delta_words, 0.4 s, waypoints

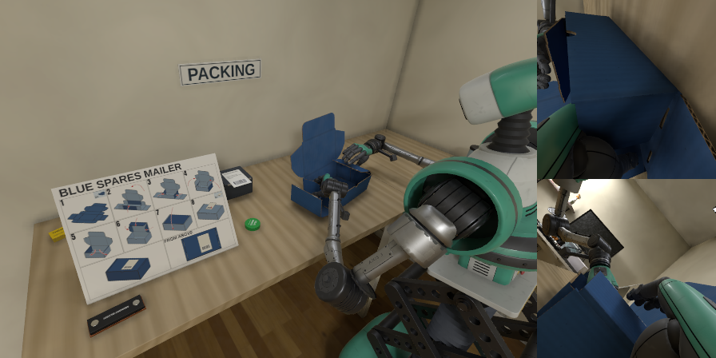R 362 568 1042, -67 63 -39, -35 -74 -57, 96, tips 16 -10 122, 21 105 124, 4 106 125, -12 107 122, -28 104 102. L 204 626 922, -54 64 54, -72 -1 -70, 0, tips 15 -41 124, 20 -54 126, 4 -53 125, -12 -52 121, -28 -51 110. Base. Camera 1456, 2 52 85, 100 -3 0

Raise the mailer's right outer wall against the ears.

R down 1 tipaway 0 close 1t498502500i500501500m500500500r500500500l500500500 L right 3 down 7 away 1 tipaway 0 open 1t502475488i500514494m500505498r500502499l501502499 B500500500
